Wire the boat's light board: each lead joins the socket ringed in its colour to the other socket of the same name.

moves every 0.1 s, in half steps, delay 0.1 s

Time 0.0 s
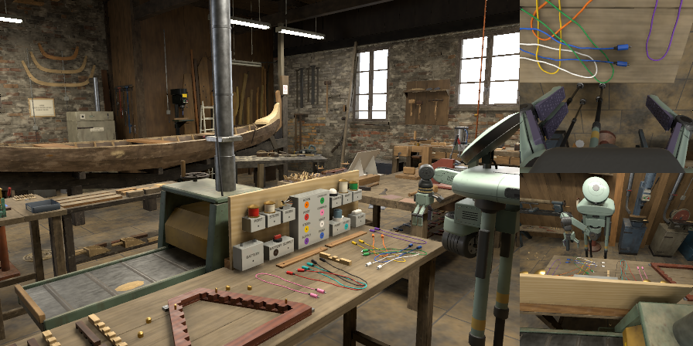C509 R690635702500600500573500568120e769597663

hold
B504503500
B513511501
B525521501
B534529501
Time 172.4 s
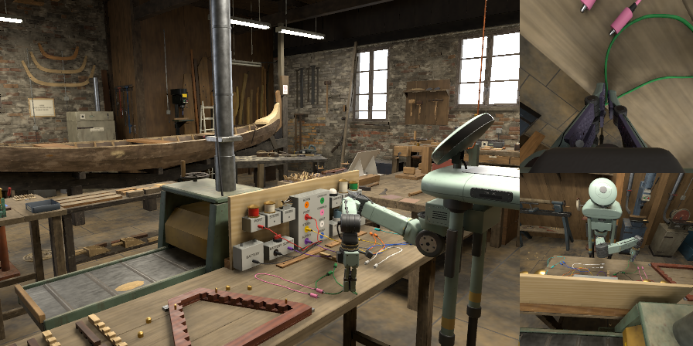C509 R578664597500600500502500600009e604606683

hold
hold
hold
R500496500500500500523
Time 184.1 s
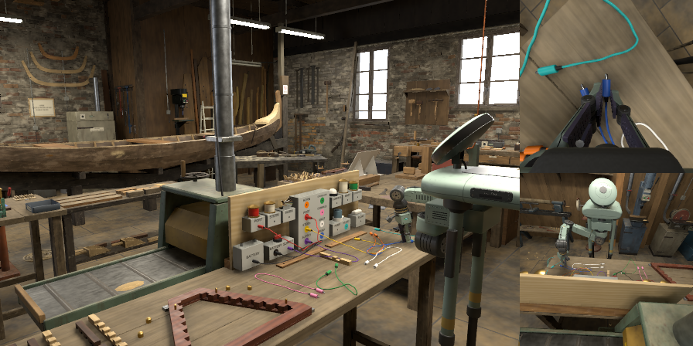C509 R683663731523597501505500400013e740606676

R472402498500488500500
R448420498500474500500
R418454497499456498500e459472535
R395478495499438498500
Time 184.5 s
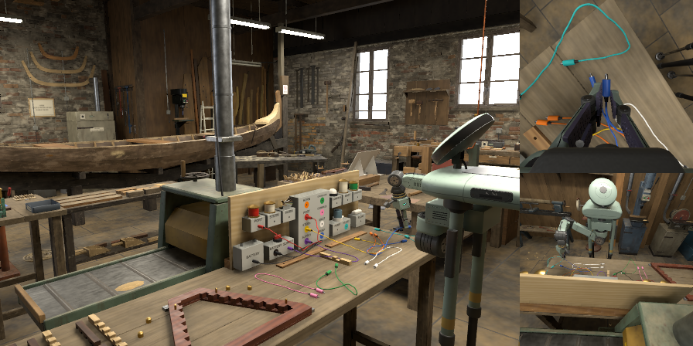C509 R675642731523597505518500402013e733597679

R384490495500426500500
R381494494500420503500
R383494496500420503500e444508554
R380494496500420500500e435504554
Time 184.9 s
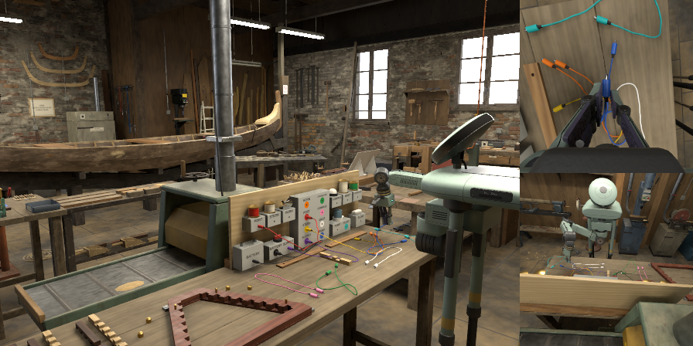C509 R654640730519597514561500421013e725597688

R378494494500420500500e431508552
R378494494501420502500e431514549
R378494494501418502500e429514546
R381496494501420502500e428516542
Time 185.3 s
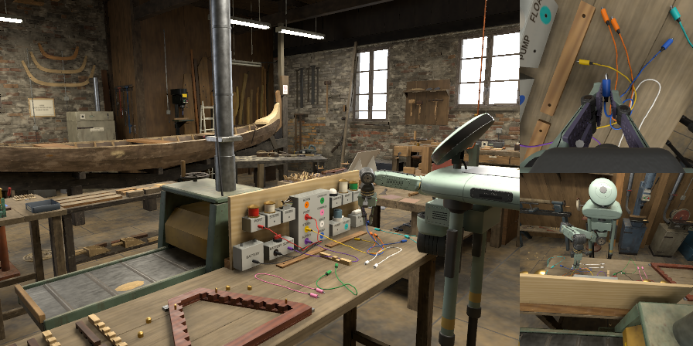C509 R628639729508597522595499468013e710599699

R378504497501420502500e423522540
R378518500500420503500e422532538
R389542506500422503500e432544535
R408564513501426502500e448554529
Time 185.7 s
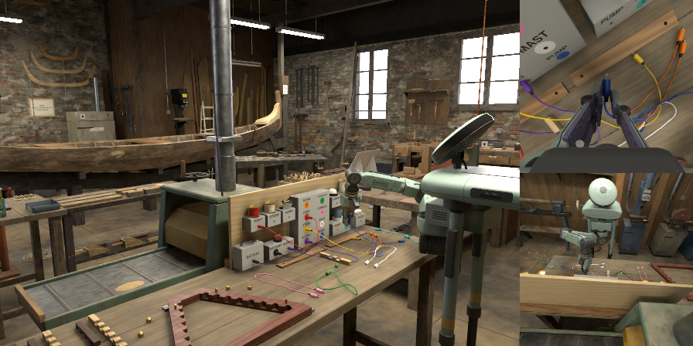C509 R599641728492597522594500534013e690605710

R438572517501440502500e469558522
R462570517501458502500e486550515
R482554516501476502500e494534508
R492532509
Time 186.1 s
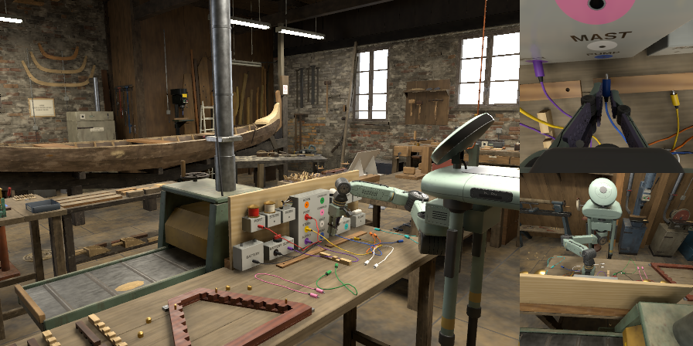C509 R587655731485597518574500567013e685615713

R498516504
R500504500500500500500
R500500500
hold
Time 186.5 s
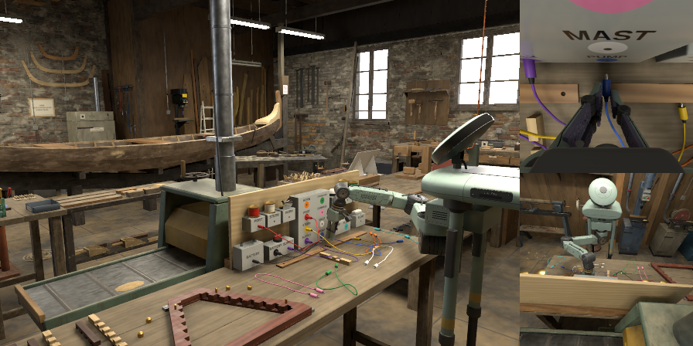C509 R587658732484597518573500568013e685616714

hold
R498500504
R495500510500498500500
R489500515500496500500
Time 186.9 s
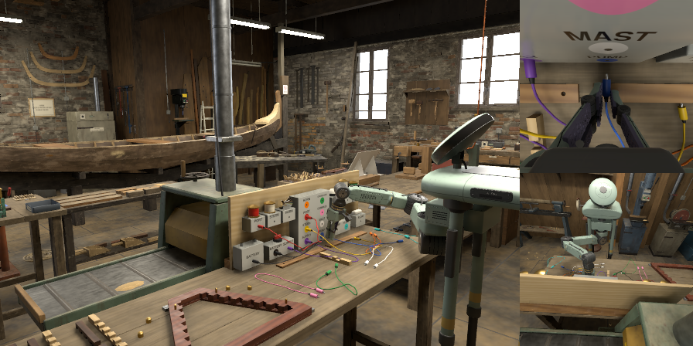C509 R586658732484597518573500569013e684617714

R486500517500496500500
R488500516
R491500514500498500500
R489500512
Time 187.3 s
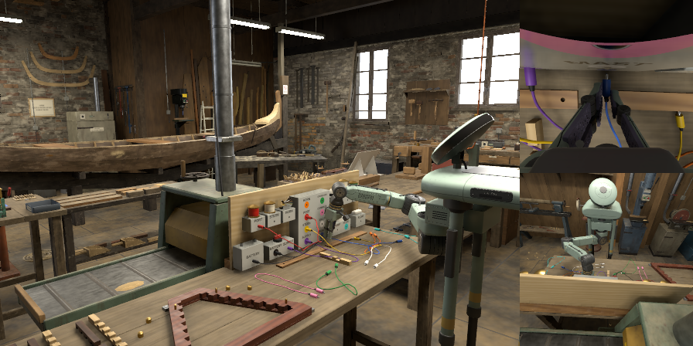C509 R584658736484597517571500570013e681617714

R488502513501500502500
R488502516504500505500
R487502519505500506500
R487502519505500506500
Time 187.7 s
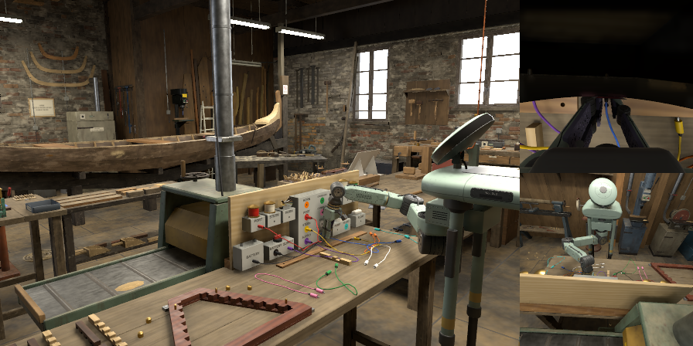C509 R582658738483597517570500571013e680618714

R486502520e497496500
hold
hold
R497502508503502500500
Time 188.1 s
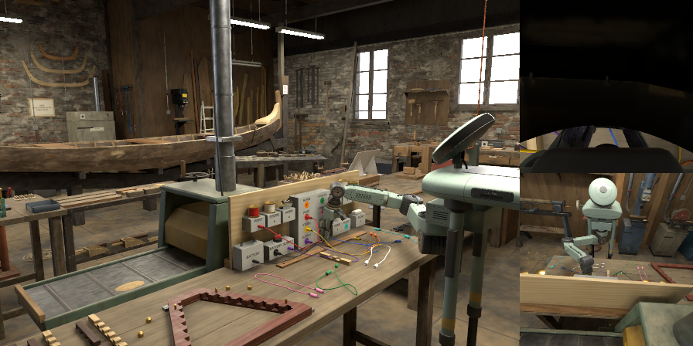C509 R581658738482597517570501571013e679617714

R501500502499502498500
R501500502499502498500
R501500502
hold
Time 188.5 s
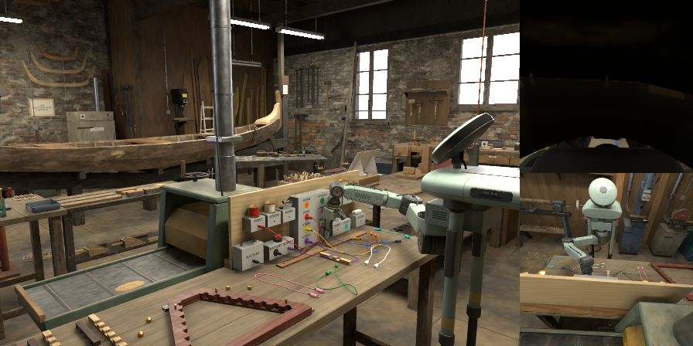C509 R581658738483597516570501571013e679617715

hold
R501500502500502500510
R501500502500500500506
hold
hold
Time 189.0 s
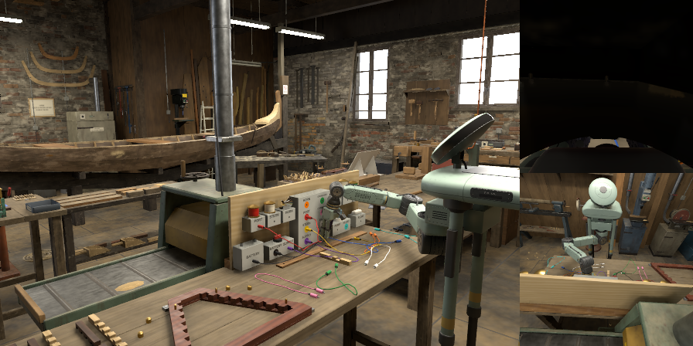C509 R581658739483597516571501571017e679617715

R502490499502502499526
R505472496
R516462481500498500500
R533466461500492500500
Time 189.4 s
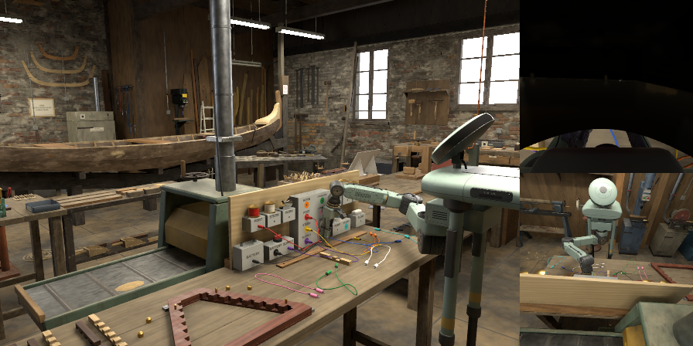C509 R582656738484597517571500570026e679616714

R544478441500480500500e552490490
R548488427499464498500
R547494417499446498500
R548496406497428500500
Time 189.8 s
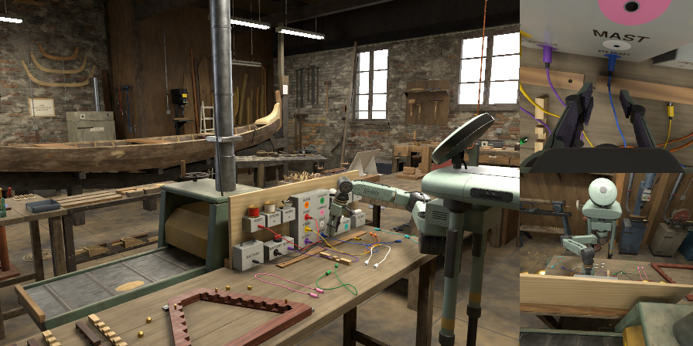C509 R591650725481597514556499583045e691615712

R547496401497422500500e550532491
R547496398499420498500e540530492
R547496398499420498500e529532494
R548496397499418498500e524532495
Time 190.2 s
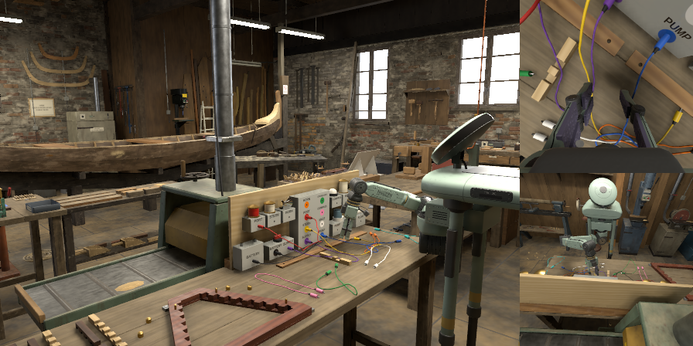C509 R601649704477597502504499600045e700622710

R550496396499416498500e519522494
R550496396499416498500e522502492
R547502404497418500500e513506494
R538510422497422500500e503506497
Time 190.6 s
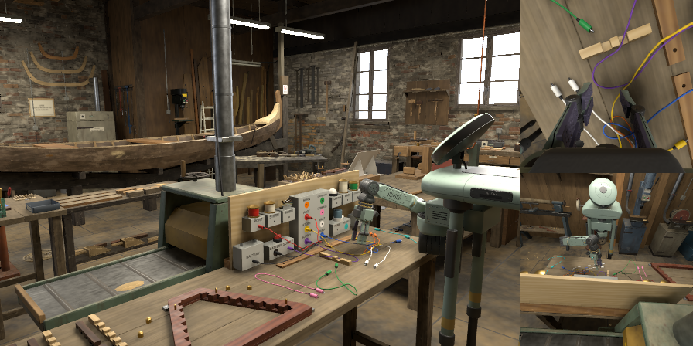C509 R611648683480597489448499585045e705625709

R527524442497430497500e498504501
R515538468499444498500e494516502
R507540486497464500500
R502530496497482500500
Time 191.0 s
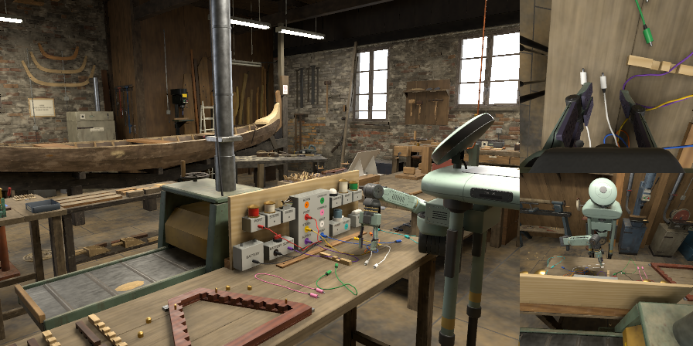C509 R616654673487597481416499553045e704628709

R500516497
R500506500
hold
hold
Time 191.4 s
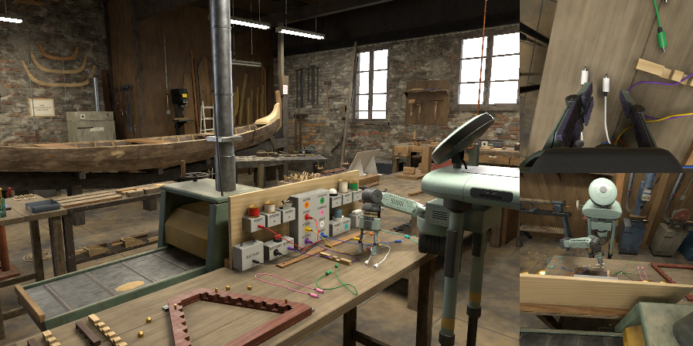C509 R616657673489597479413500550045e704630709

hold
hold
R502514499500502500485
R502530499501506502500
R502542499501506502500
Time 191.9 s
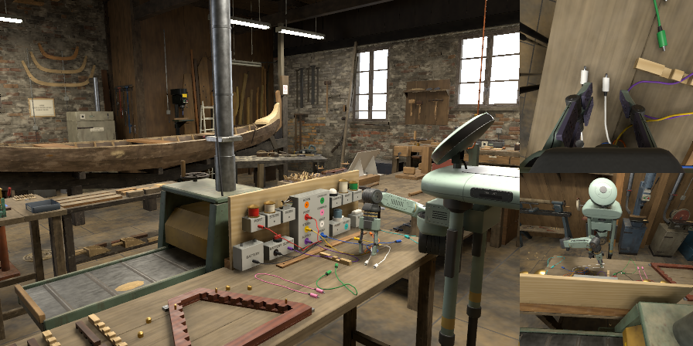C509 R616658673488597480413500550045e704631709

R502542499502504499500
R502530499
R500518500500502500500
hold
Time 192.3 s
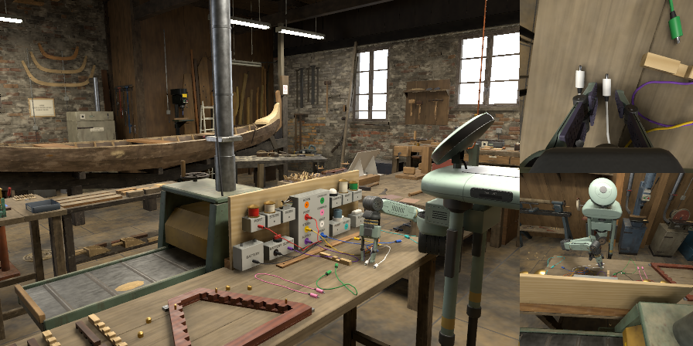C509 R617667672488597481415500553030e706636708

hold
R500502500500500500478
hold
hold
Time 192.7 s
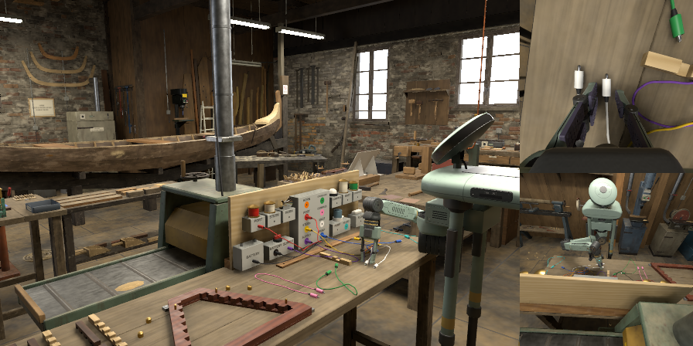C509 R617667672488597480415500553028e706636708

hold
hold
hold
hold
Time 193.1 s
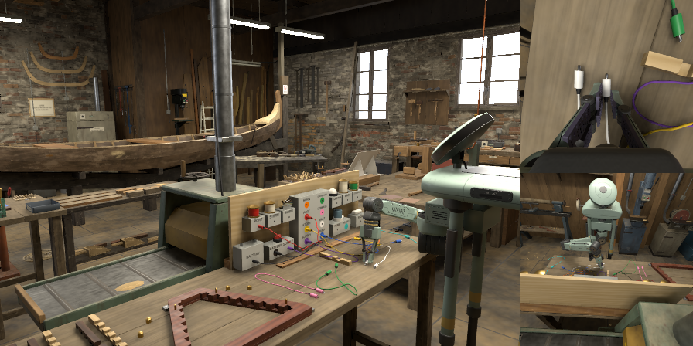C509 R617667672488597480415500553013e706637708

hold
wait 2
R500482500e498484501
R498462501
R495442510500504500500
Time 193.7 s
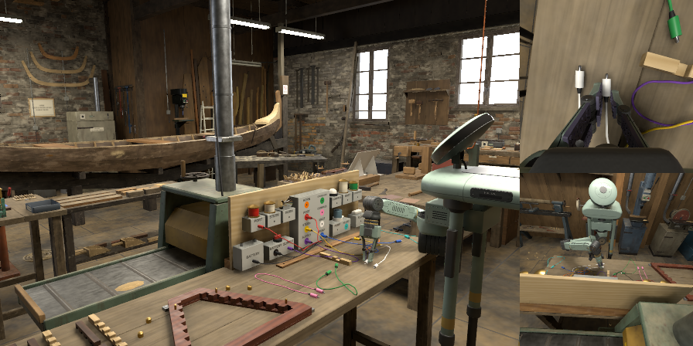C509 R616663672487597481415500553013e706634708

R490436522500512500500
R480450541500528500500e500456500
R470468560500546500500e503460497
R463478577500562500500e505462496
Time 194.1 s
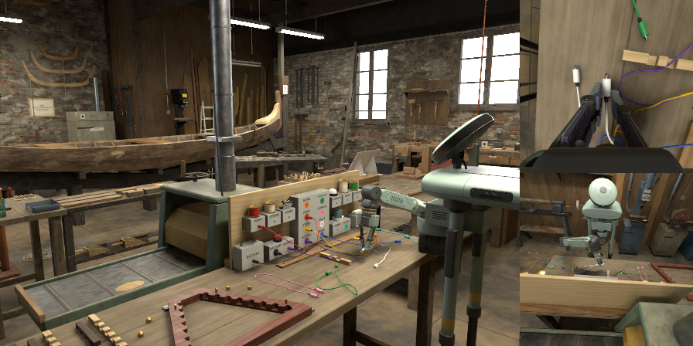C509 R613653680484597483427500569013e705625709

R458480586500574500500e502458496
R458482589501578502500e496456495
R458480592501582502500e492454497
R460480591501582502500e485452497
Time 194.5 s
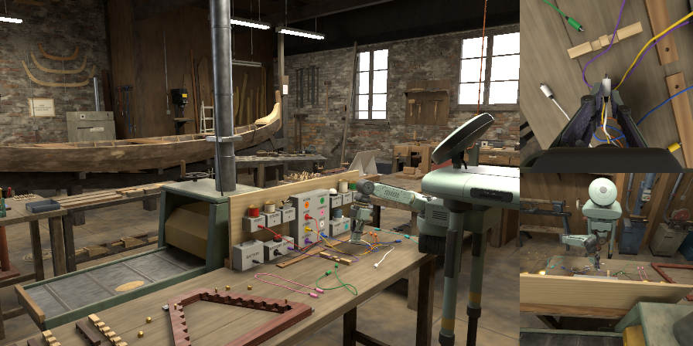C509 R604649699478597494475501597013e704616708

R460482588501580502500e477452498
R458482589503580500500e466450500
R458480589503580500500e459452501
R460484579503578500500e453454501
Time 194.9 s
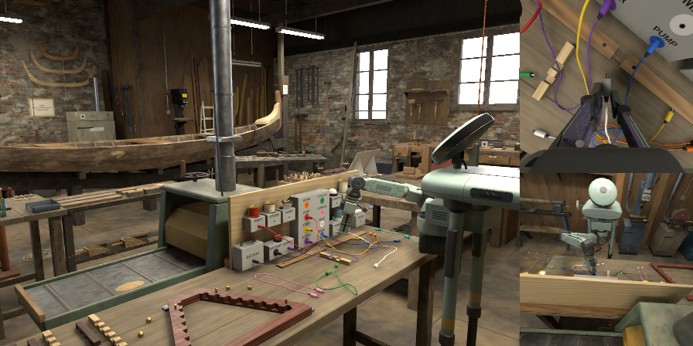C509 R596645715478597505524500597013e699608708

R461488571501576502500e452456499
R465492557501562502500e453466501
R470496542503544500500e458492507
R478500527503526500500e468514512
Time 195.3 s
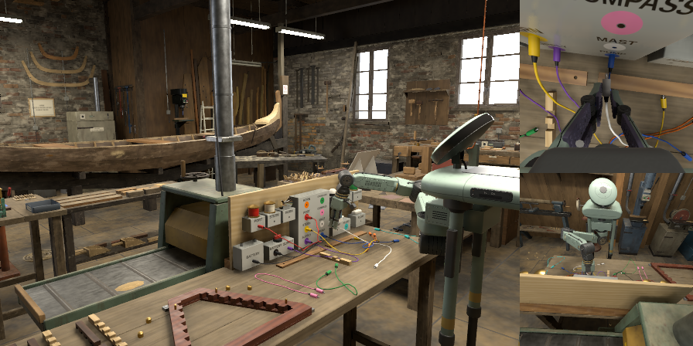C509 R588643730483597516569500572013e687600709

R486502515e481522511
R495500507e492514507
hold
hold
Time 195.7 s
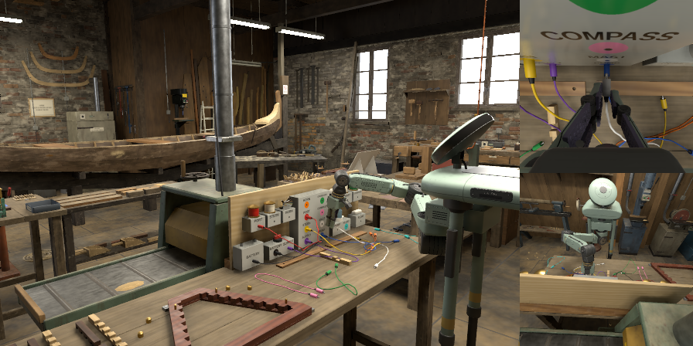C509 R586643732484597518573500569013e684603710

hold
hold
R497500503503500503500
R494502508505500506500
R491504514507498508500
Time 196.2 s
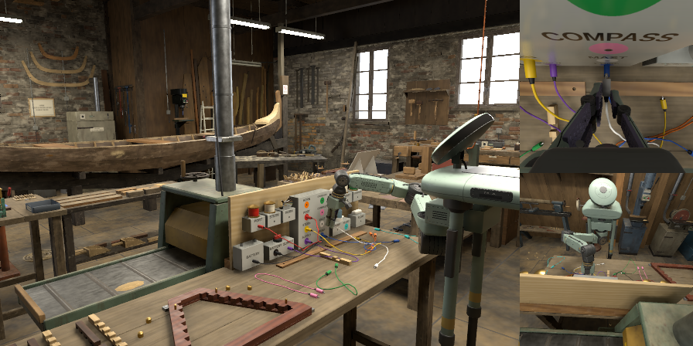C509 R586643732483597518573499569013e684603710

R488504516508498509500
R488502513
R488502513504500505500
R489502512
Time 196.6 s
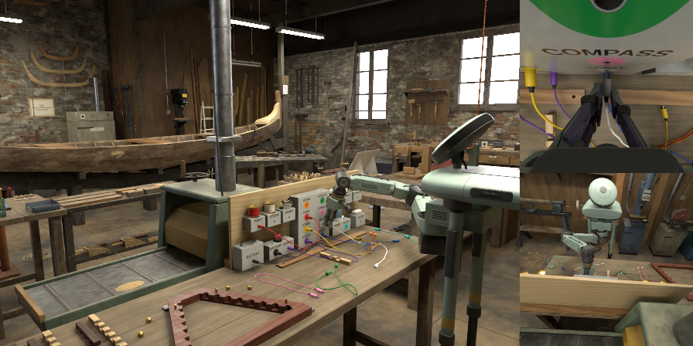C509 R584643735478595523572500569013e685605711

R489502512
R488500516504500505500
R486502520507500505500
R487502522507500505500
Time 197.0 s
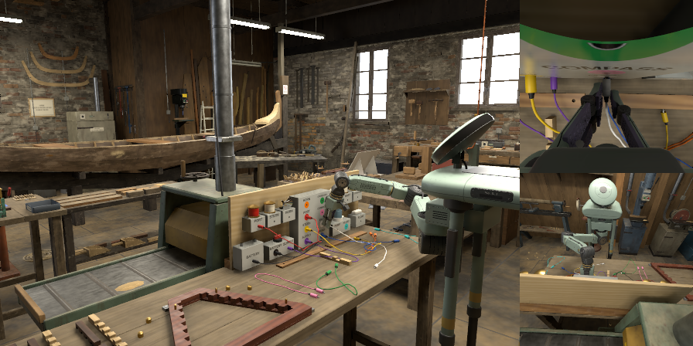C509 R582644737477595523572500569013e684606711

R489502520
R487502519
R492502515
R498500507500502500500e500492497
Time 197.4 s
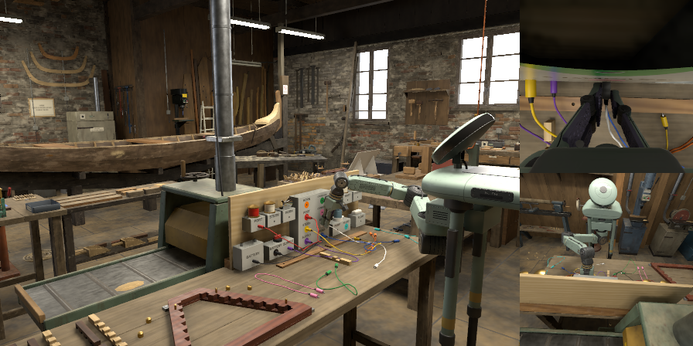C509 R581644738476594524572500570014e683606711

R503498500497500497500
R503498497
hold
hold
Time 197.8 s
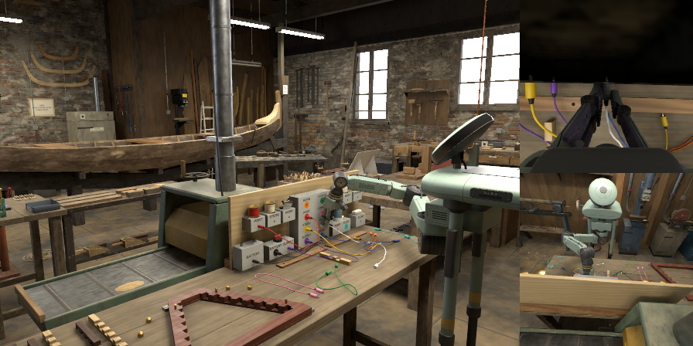C509 R581644738477595524572500570013e682605711

R503498497499500498510
R503498497499500498506
hold
hold
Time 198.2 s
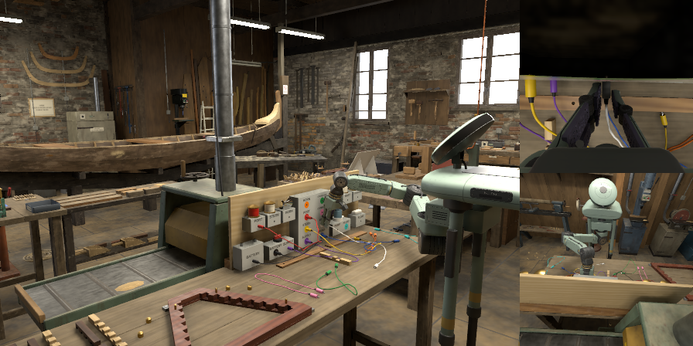C509 R581643738478595523572500570020e682605711

R502492499500500500526
R503476497
R514464485
R532466467499496498500
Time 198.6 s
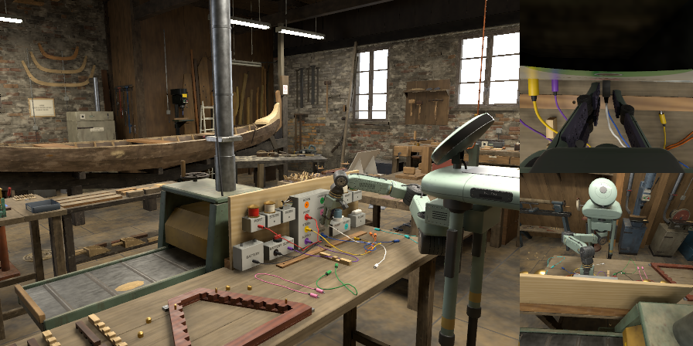C509 R582641738478595523572500570024e682604711

R554478443496484495500e552490487
R574496420492468491500e566502485
R589516399488454484500e572518485
R599536379486440478500e570532487
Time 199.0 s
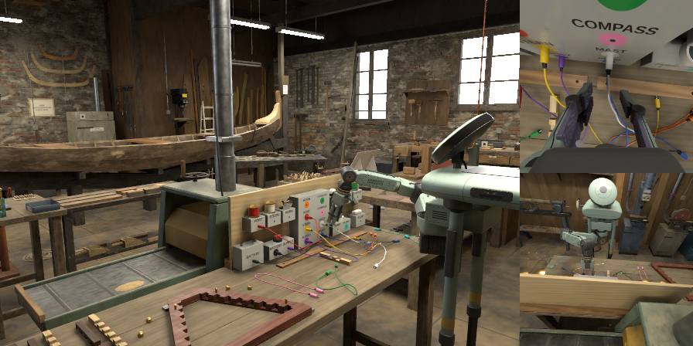C509 R592636727478596518563499578045e692602708

R593550382486432475500e556538491
R581564398489432472500e533540498
R559570425492438475500e517524498
R533568456494452478500e503496497
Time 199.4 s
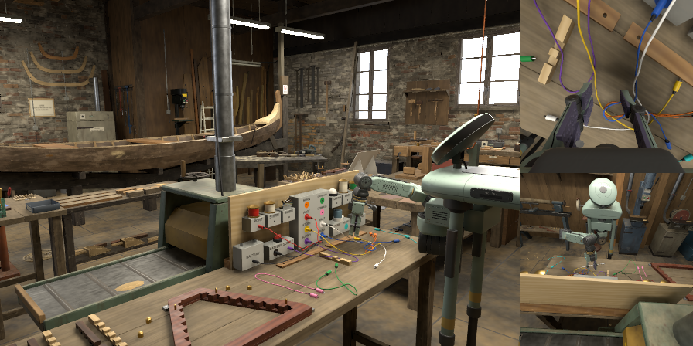C509 R611646703490599504523498597046e704609706

R513552481497470487500e494492500
R505536493499484493500e494500502
R502520499
hold
